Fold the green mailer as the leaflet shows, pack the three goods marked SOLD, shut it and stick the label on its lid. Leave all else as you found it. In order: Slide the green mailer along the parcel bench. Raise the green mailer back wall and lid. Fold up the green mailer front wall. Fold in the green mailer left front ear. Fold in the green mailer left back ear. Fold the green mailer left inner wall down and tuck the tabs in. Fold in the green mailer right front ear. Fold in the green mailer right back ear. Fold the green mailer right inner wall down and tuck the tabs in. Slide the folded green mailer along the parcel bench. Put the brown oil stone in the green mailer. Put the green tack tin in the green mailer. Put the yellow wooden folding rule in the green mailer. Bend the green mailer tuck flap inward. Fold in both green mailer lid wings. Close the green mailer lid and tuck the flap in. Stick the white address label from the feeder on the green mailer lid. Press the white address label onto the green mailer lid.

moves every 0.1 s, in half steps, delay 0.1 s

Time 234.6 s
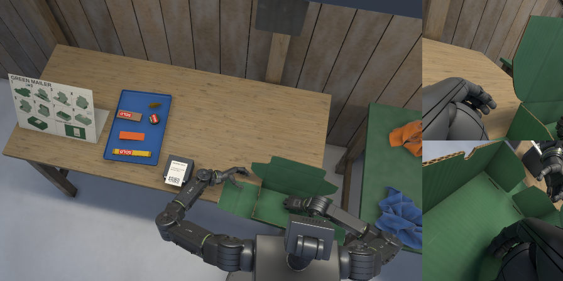C564 R581943378513599507407510536039t513513605i518563605m503566605r490566602l477567592e660897320 L524928407581544462455505411053t513493604i517428605m503428605r490427602l477426591e450881335

L435510431568492512500
L438512426569492513500e490526433
L438514426569490513500
L436520420569490513500
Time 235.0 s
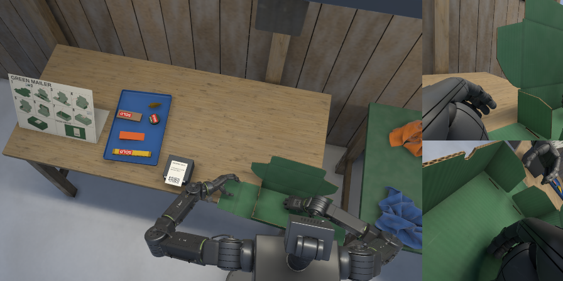C564 R581943378513599507407510536039t513513605i517564605m503566605r490566602l477567592e660897320 L514929397578561486457535417053t513493604i517428605m503428605r490427602l477426591e441878320

Ri501526498 L436528416567490513500
L437528415567490513500
Ri501527498 L439524421568490512500
L439524423570490511500
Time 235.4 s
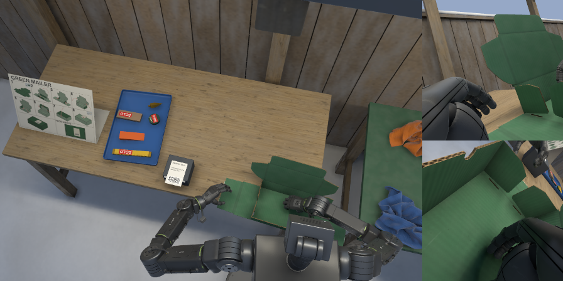C564 R581943378513599507407510536039t513513605i517564605m503566605r490566602l477567592e660897320 L504931388573567515457562434053t513493604i517428605m503428605r490427602l477426591e439879302

L439532421567490513500
L443552413560490511500
R502522499i502527497 L454576407547492510500
L473602413531494505500
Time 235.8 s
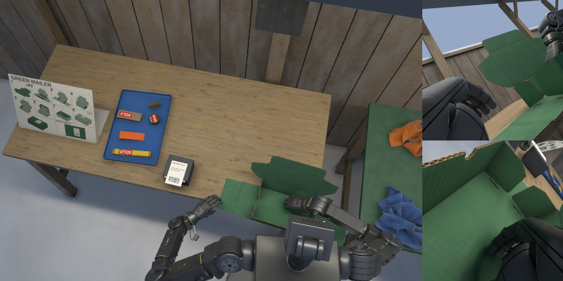C564 R581942378513599507407510536039t513513605i517564605m503566605r490566602l477567592e660897320 L494936377566562543454578458053t513493604i517428605m503428605r490427602l477426591e445885285

L491624427
L509642448
R502522496i501520498 L523632478
Ri501518499 L534592510
